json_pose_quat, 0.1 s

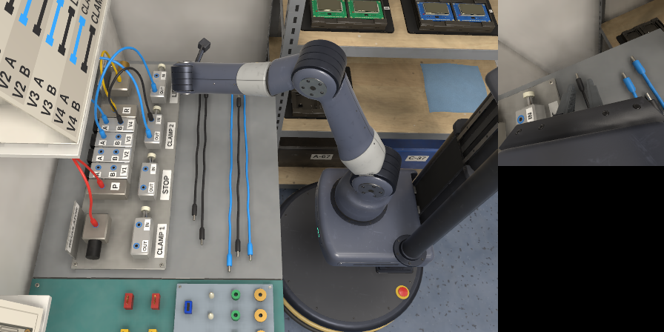R 519 -316 45, -8 -68 -73, -99 12 1, 23. Base. Camera 426 545 1073, -4 -48 -88, -100 1 4
{"arm": {"position": [0.519, -0.316, 0.045], "rotation": [0.276, 0.619, -0.694, 0.242], "gripper": 0.023}, "base": [0.000, 0.000, 0.000]}

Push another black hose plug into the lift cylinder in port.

{"arm": {"position": [0.518, -0.329, 0.042], "rotation": [0.278, 0.648, -0.651, 0.280]}}
